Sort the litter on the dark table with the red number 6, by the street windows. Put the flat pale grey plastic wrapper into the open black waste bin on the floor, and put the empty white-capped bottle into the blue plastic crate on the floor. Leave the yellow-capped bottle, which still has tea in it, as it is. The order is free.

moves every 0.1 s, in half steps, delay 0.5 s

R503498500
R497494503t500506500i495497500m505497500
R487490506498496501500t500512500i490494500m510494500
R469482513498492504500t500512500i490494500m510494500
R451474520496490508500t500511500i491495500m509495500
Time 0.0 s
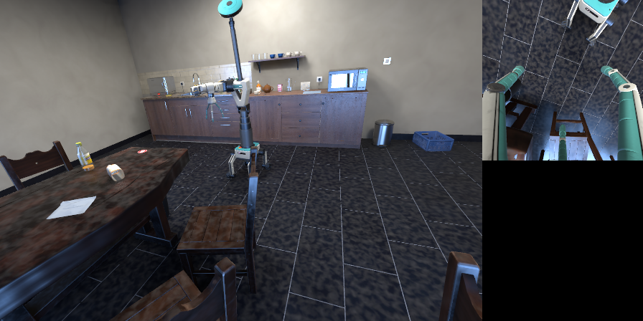C524 R427620779500600500586500448175t500404700i583548700m417548700e381559855

R432464528495486509500t500511500i490495500m510495500
R415456532493482511500t500511500i491495500m509495500
R403450536495480512500t500511500i491495500m509495500
R397448539495478512500t500511500i491494500m509494500
R397446539495478512500t500511500i491494500m509494500
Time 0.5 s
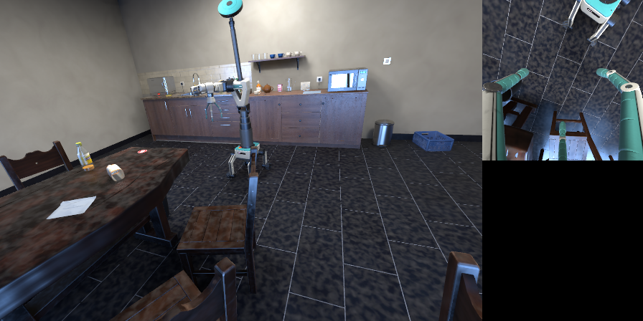C524 R424618780499600499587501450156t500416700i573542700m427542700e379558856

R394446538493478514500t500511500i490494500m510494500
R396446537493478514500t500511500i490495500m510495500
R396446537493478514500t500510500i490495500m510495500
R397448539493478514500t500503500i496498500m504498500
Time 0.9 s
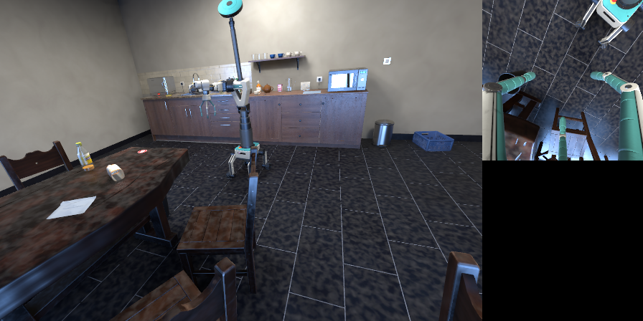C524 R409612785493600495591504459129t500430700i562536700m438536700e372554865

R395446540493478514500t500508499i491494499m509494499
R395448540494478515500t500502500i497498500m503498500
R394446538494478515500t500505500i495497500m505497500
R397448539493478514500t500498500i502501500m498501500
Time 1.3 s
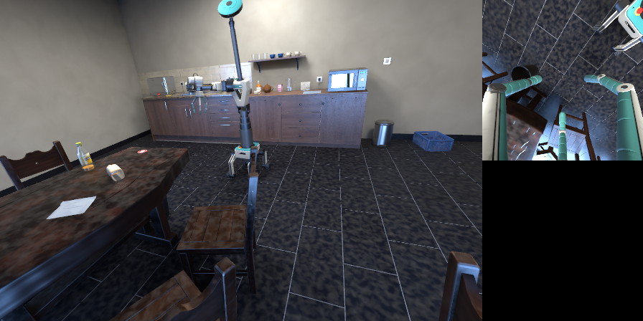C524 R390603791487599490595510471099t500446700i549528700m451528700e365550878

R397448539493478514500e485490572
R404452535495480512500e488492564
R416456531495482512500e492492553
R437464524496486508500
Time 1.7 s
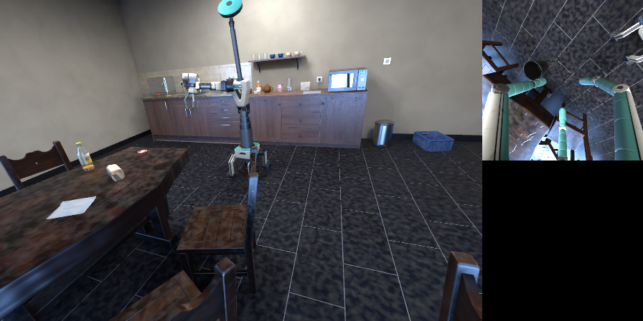C524 R370594798481597484597516484079t500454699i540523699m460523699e360547892

R457474517497490505500
R475484510498496504500
hold
hold
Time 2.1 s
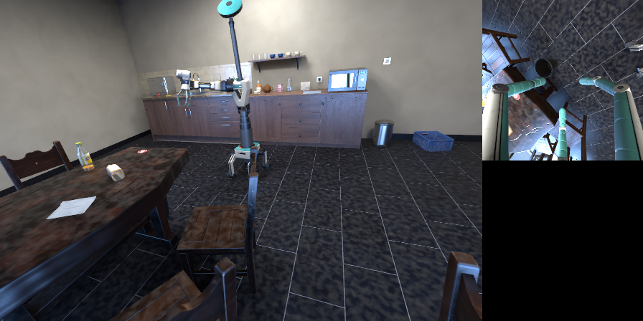C524 R351585804476594477597524497083t500452699i541524699m459524699e357545904

hold
hold
hold
hold
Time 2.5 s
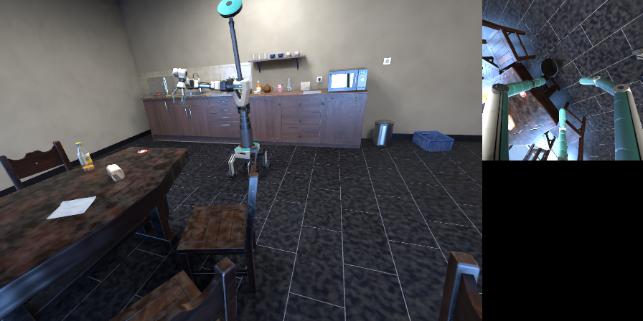C524 R342580807475593473596527503083t500452699i541524699m459524699e357544909

R504494502
R507494502
hold
R506496501
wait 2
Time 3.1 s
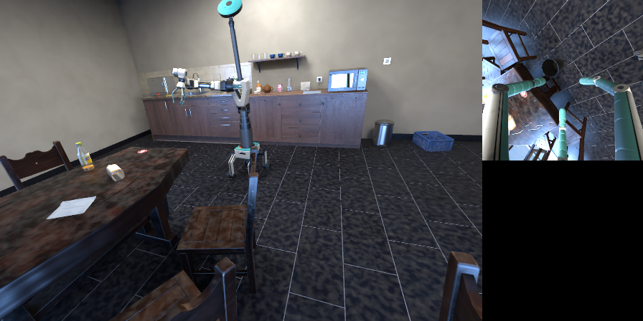C524 R341580807474593474596528503083t500452699i541524699m459524699e357544910

B501500500
B504499502
B509498504
B515498505
B520497507
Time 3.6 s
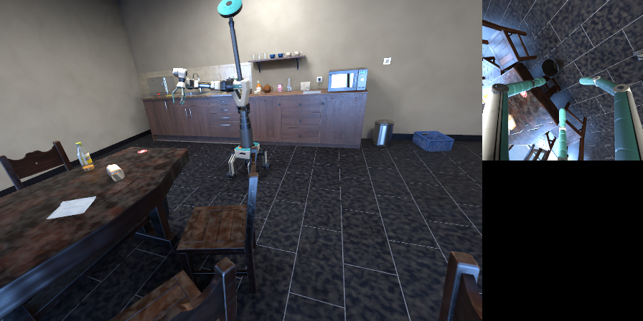C524 R341579807474593474596528503083t500452699i541524699m459524699e357544909

B525496509
B530496511
B535495513
B539494514
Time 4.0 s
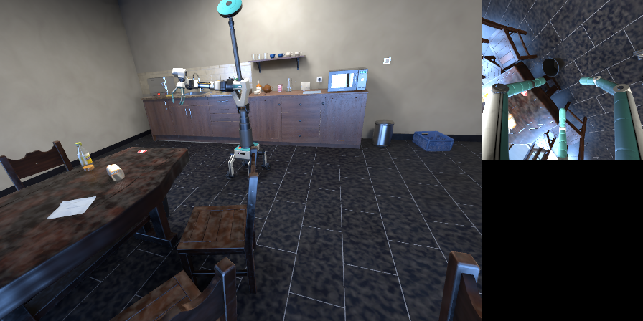C524 R341579804474593473596528503083t500452699i541524699m459524699e355544907

B543494516
B548494518
B552493519
B555492520
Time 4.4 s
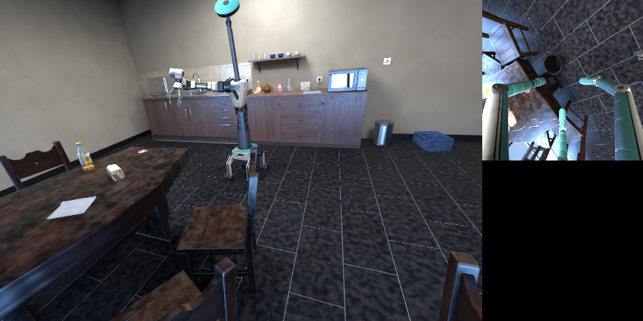C524 R336579791475593473596528506083t500452699i541524699m459524699e349544896

B559492522
B562491523
B565491524
B568491525
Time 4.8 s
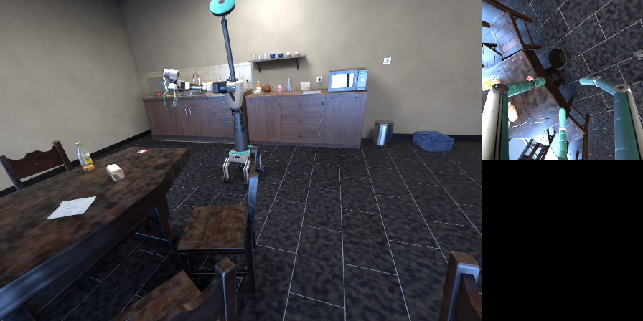C524 R330579769476593471595528511083t500452699i541524699m459524699e339544875

B570491526
B572490527
B574490527
B575490527
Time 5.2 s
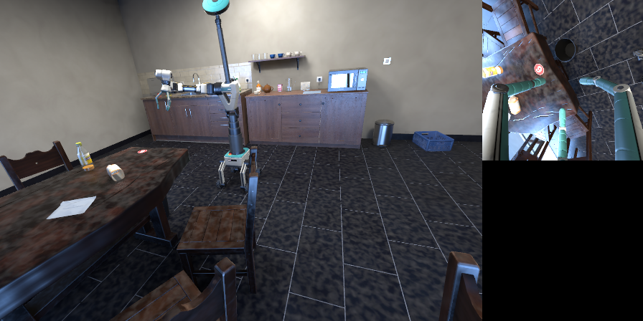C524 R324579738478593470595528517083t500452699i541524699m459524699e326544845

B576490528
B577490529
B577490529
B577490528
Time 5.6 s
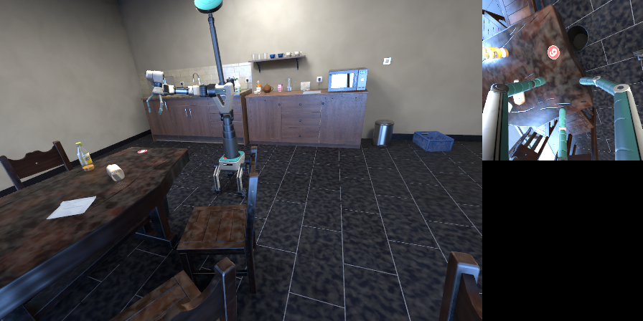C524 R319579701480593468593528524083t500452699i541524699m459524699e313544809

B576490528
B576490528
B575490528
B573490527
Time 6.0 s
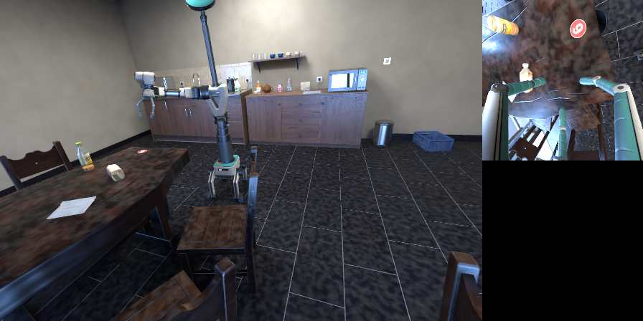C524 R317579661483593467591528532083t500452699i541524699m459524699e302544768

B571490526
B569490526
B567491525
B564491524
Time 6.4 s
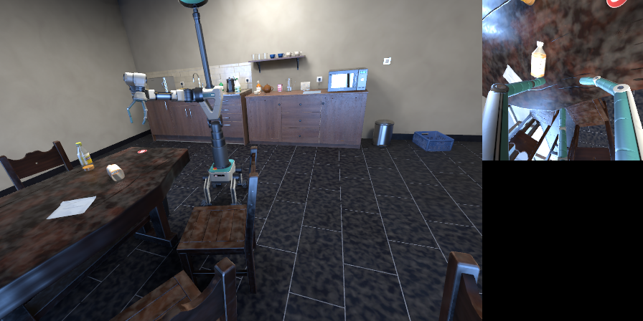C524 R318579621486593466588528539083t500452699i541524699m459524699e294544726

B561492522
B558492521
B554493520
B550493519
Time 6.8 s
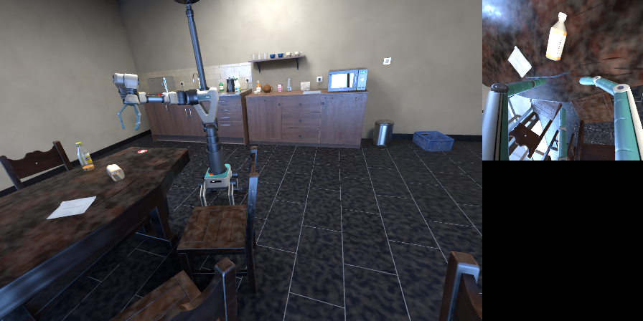C524 R322579584489593465584528546083t500452699i541524699m459524699e290544687

B546493517
B542494516
B538494514
B533495512
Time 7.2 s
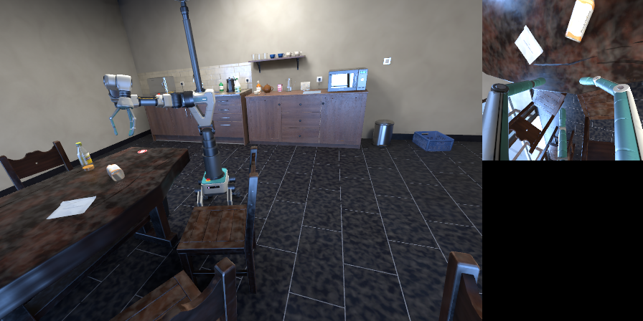C524 R328579553491593464581528551083t500452699i541524699m459524699e289544652

B528496510
B523497509
B518497507
B513498505
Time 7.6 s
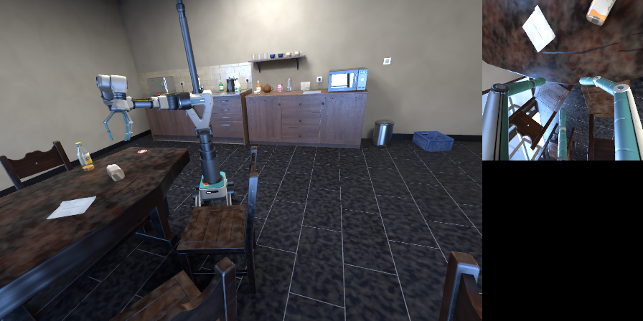C524 R334580530493593464579528555083t500452699i541524699m459524699e290544626

B508499503
hold
hold
hold
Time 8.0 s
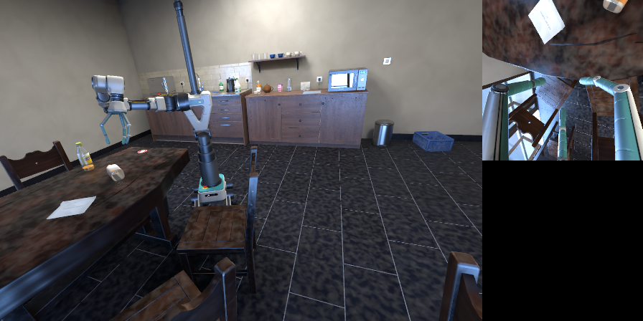C524 R337579516494593463577528557083t500452699i541524699m459524699e291544610

hold
hold
R492504499501498502500
R477512498
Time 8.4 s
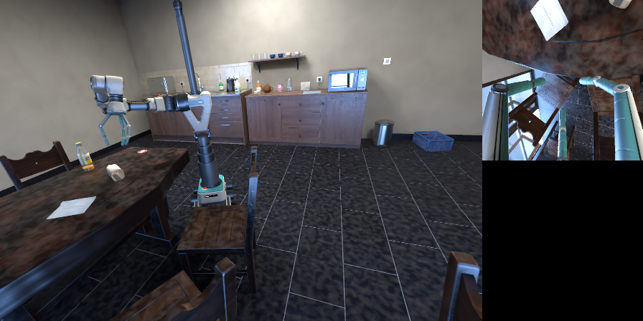C524 R339579513494593463577528558083t500452699i541524699m459524699e292544605

R457528492501494504500
R436542488502492506500
R416556484503488510500
R402564480505488512500
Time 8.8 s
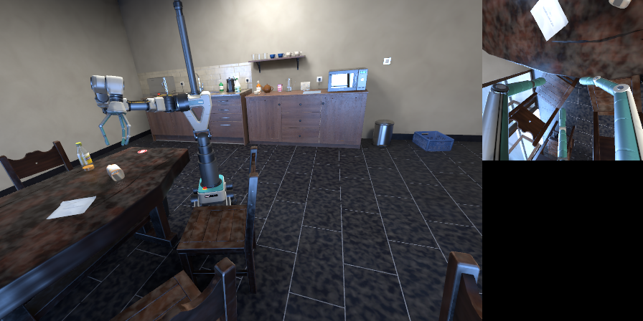C524 R339579513494593463577528558083t500452699i541524699m459524699e292544605

R397570479505486512500
R393570477505486512500
R391572479505486512500
R393572477505486512500
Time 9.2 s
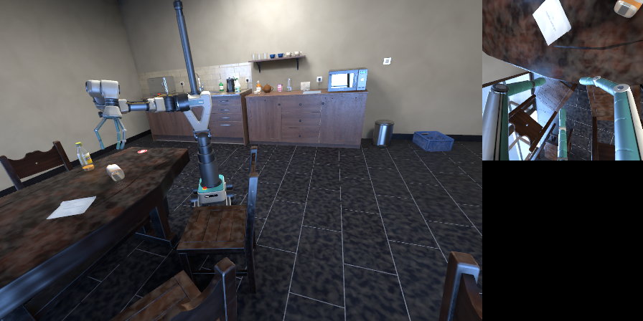C524 R330585511493593464574529561083t500452699i541524699m459524699e290546607

R393572477505486512500
R393572477505486512500
R393570477505488512500
R394572479505488512500e506518492
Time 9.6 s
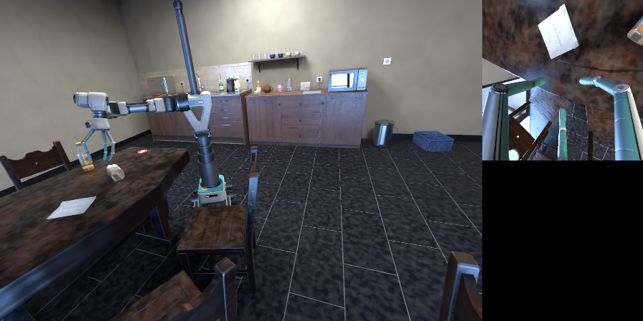C524 R311598507490594467566531568083t500452699i541524699m459524699e286551611

R397574479503490510500
R398578481502492509500
R398580481501494507500
R402582482
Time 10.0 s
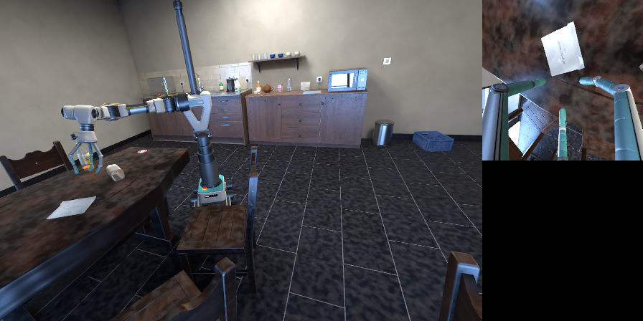C524 R291611503486594470558533575083t500452699i541524699m459524699e284556612

R413576483
R426568486
R445550491
R462532495
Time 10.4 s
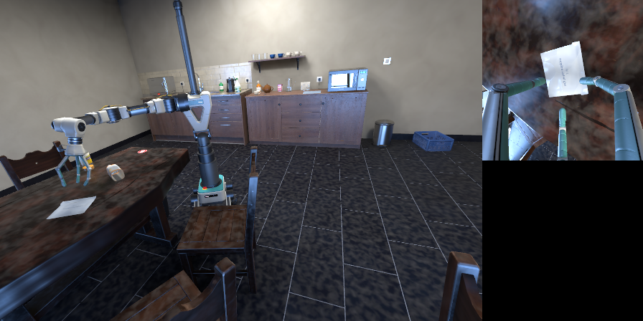C524 R272625499483594472551533579083t500452699i541524699m459524699e286559610

R482514500
hold
hold
hold
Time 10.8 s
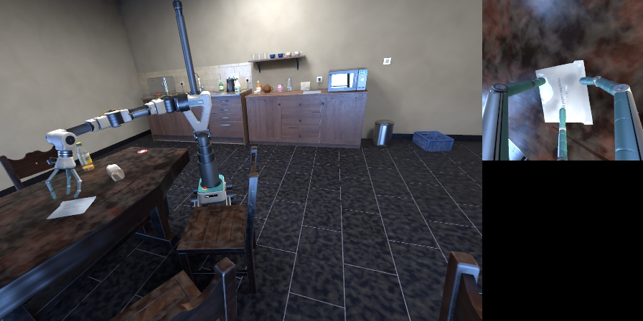C524 R257639495483594472550533580083t500452699i541524699m459524699e291565605

hold
hold
hold
R504494505
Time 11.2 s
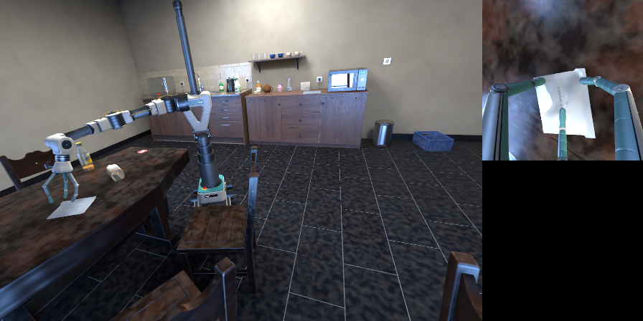C524 R253643495482594471550534580083t500452699i541524699m459524699e294567602

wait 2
R515496503500498500500
R530496501503496497500
R544498500506494498500
R551498499507494496500
R551498499507494496500
R544498500505494496500
R530498501503496497500
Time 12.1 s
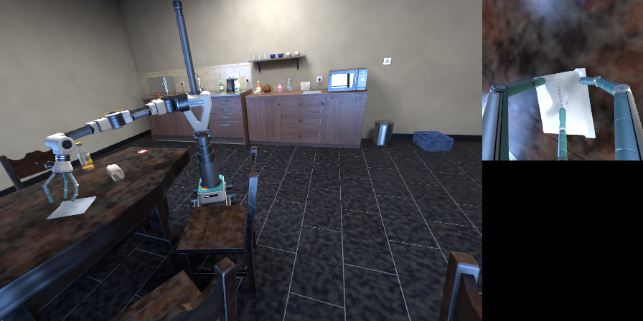C524 R253643494482594471550534580083t500452699i541524699m459524699e293567602

hold
hold
hold
R502496506
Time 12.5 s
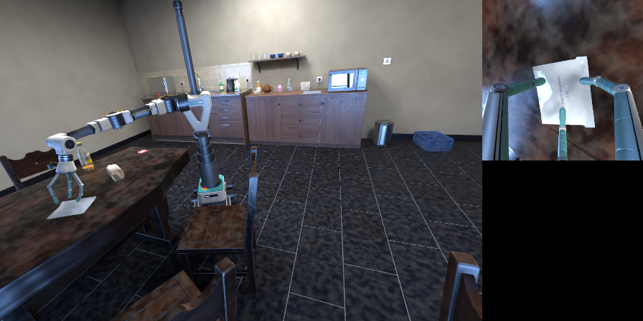C524 R261643494485595474548530583083t500452699i541524699m459524699e295567600

R502500506
R502506506
R504510505
R504510505
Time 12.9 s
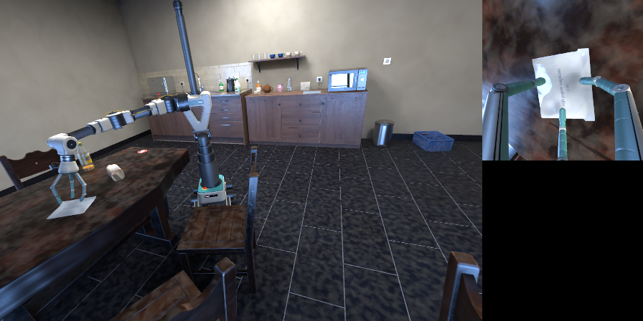C524 R265643494486596475547528584083t500452699i541524699m459524699e296567599

R504508505
R504510505
R504510505
R504510505
R503510503
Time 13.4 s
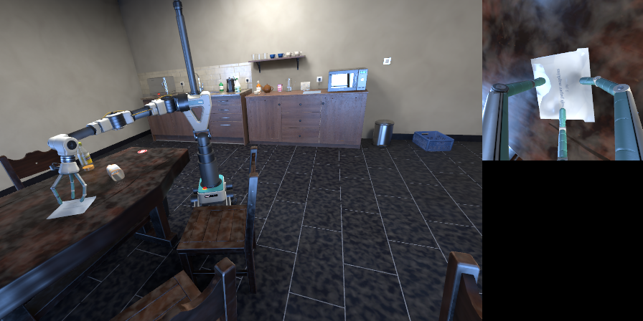C524 R265645494487596476547528584083t500452699i541524699m459524699e296568600

R503510503
R503510503
R504508505
R504510505
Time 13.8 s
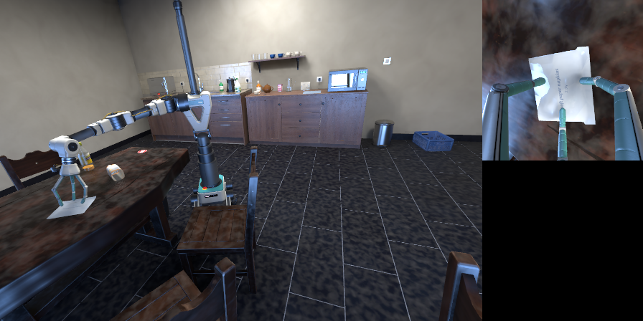C524 R265647494487596475547528584083t500452699i541524699m459524699e296569599

R503496503
Rm500501501
Ri500502501m499502501
Ri500501500
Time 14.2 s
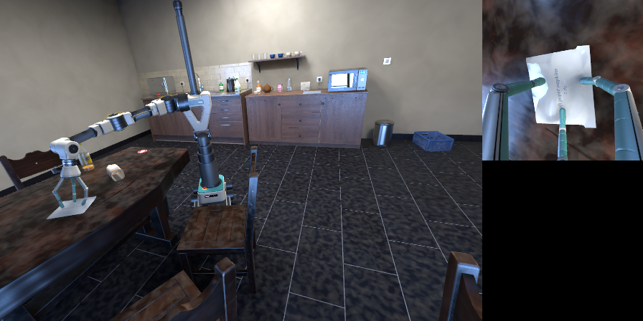C524 R265650494487596476547528584083t500452699i541524699m459524699e297570599

hold
hold
R504500505t500504500i497498500m503499500
R504502505t500510500i492495500m508495500
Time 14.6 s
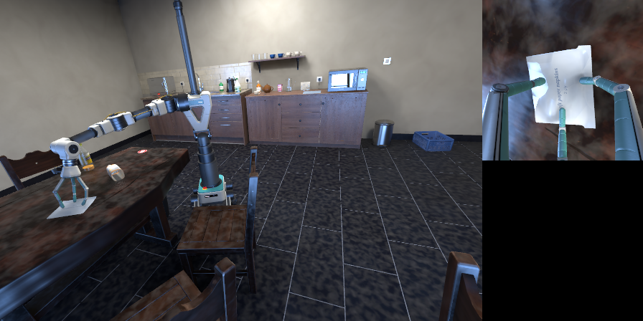C524 R265650494487596476547528584083t500452699i542523699m459523699e297570599

R504504505t500512500i490494500m510494500
Rt500512500i490494500m510494500
R503502503t500512500i490494500m510495500
R503502503t500512500i490495500m510495500
Rt500512500i490495500m510495500
R504502505t500512500i490495500m510495500
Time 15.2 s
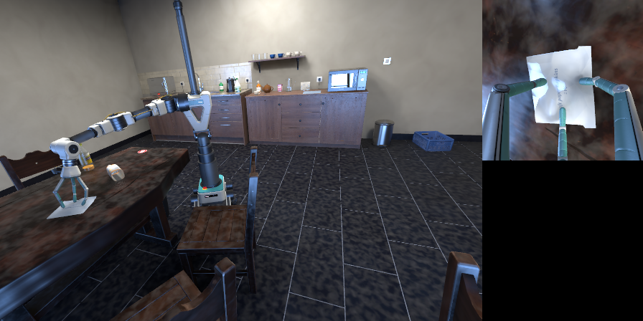C524 R265650494487596475547528584075t500457699i539522699m462522699e297570599

Rt500505500i490495500m510495500
R502502506t500504500i492496500m504499500
R501502504i496498500m504499500
Rt500501500i499500500m501501500
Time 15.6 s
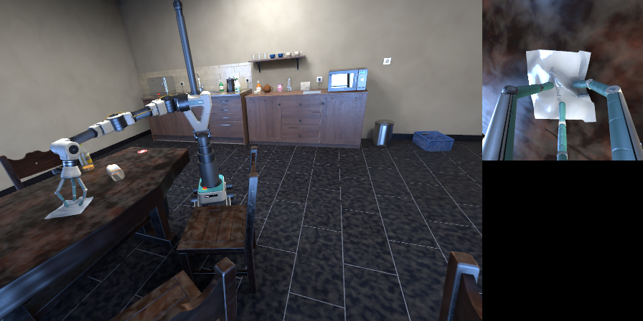C524 R265651494487596475547528584044t500474699i526514699m474514699e297570599

R503502503t500505498i493497498m507497498
R503504503t500510497i488494496m512494497
Rt500511496i486492495m514493495
R504502505t500509497i488493496m510495497
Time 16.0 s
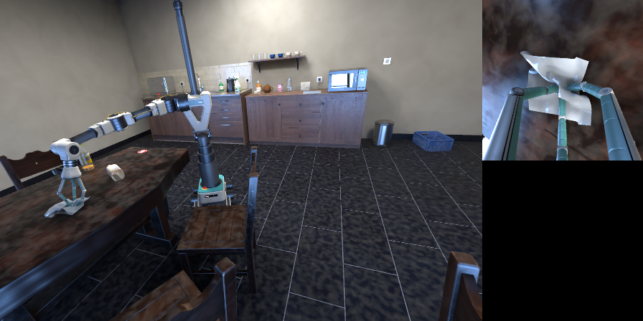C524 R265651494487596475547528584021t500484699i516508699m485507699e297571599

Rm509497497
hold
Ri490495497m508498498
Rt500505499i491496497m507498498
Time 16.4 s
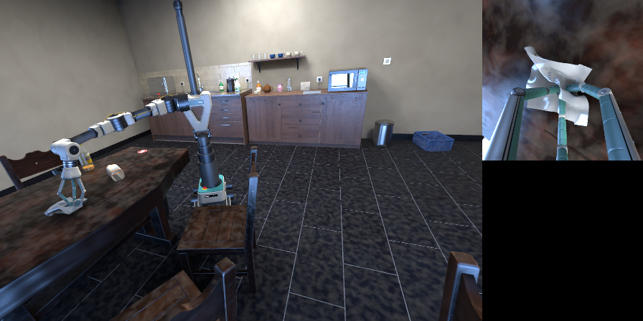C524 R265652494487596475547528584012t500488698i512507698m490504698e297571599

Rm506498498
Rt500504499i492496498m505499498
Ri493497499m504500499
Rt500502500i494497499m503500499
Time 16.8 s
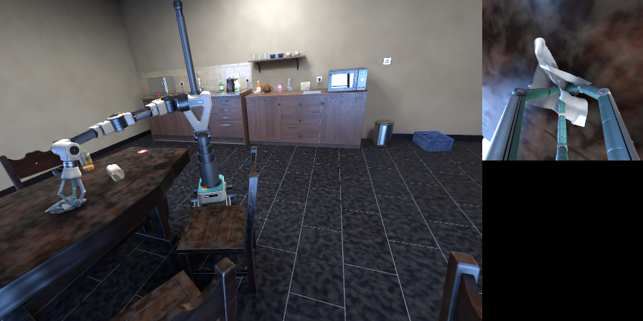C524 R265652494487596475546528584007t500491697i511505698m492503697e297571599

hold
Rt500507498i489494496m509497497
Rt500508498i488494496m510496497
R505494506i487494496
R509484508t500508497m510496496
R517464514t500509497i487493496
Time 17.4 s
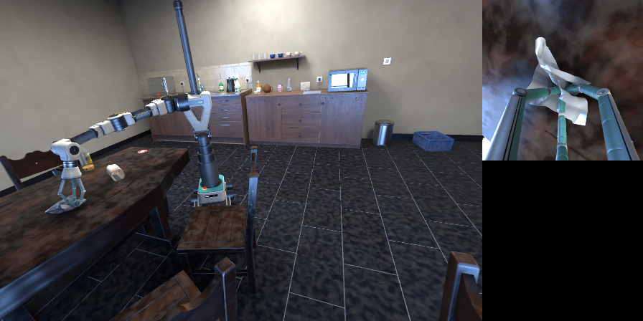C524 R265652494487596475546528584008t500490698i511505698m492503698e297571599

R527442520
R536420527i487492495
R544406531500498500500i487492495
R553398536498496501500
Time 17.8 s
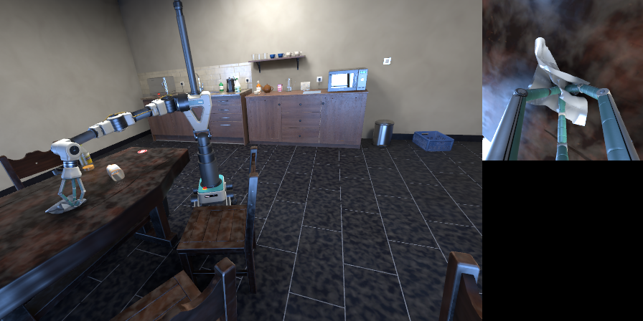C524 R265651494486596475547528584007t500491698i511505698m493503698e297571599

R560394541498494501500
R565392544496494501500m511495496
R570390546496492501500
R571392548496492501500
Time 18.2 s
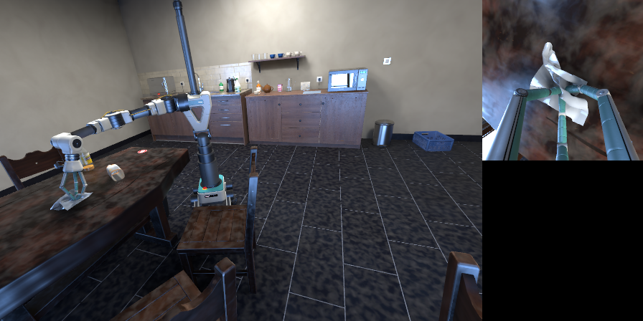C524 R269642497486596475546529584006t500492698i510507699m492503698e292567604

R572392549496492501500
R572392549494492502500
R572390549494490502500
R572390549494490502500
